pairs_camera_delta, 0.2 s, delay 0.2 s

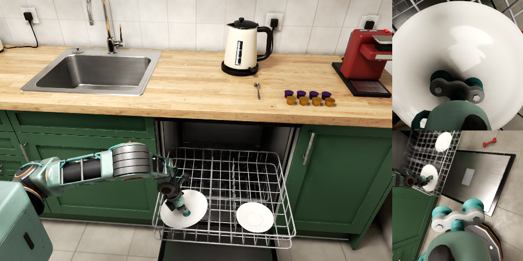R -126 322 621, 36 30 88, 49 74 -46, 40. L -49 332 1213, 32 71 62, 60 35 -72, 0. Camera 1359, 0 -81 -59

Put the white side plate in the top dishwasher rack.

R: position x=+0 y=+0 z=+0 rotation rx=+0.1 ry=+0.0 rz=+0.0 | L: position x=+0 y=+13 z=+9 rotation rx=+0.9 ry=-6.2 rz=+8.4 grip=+40
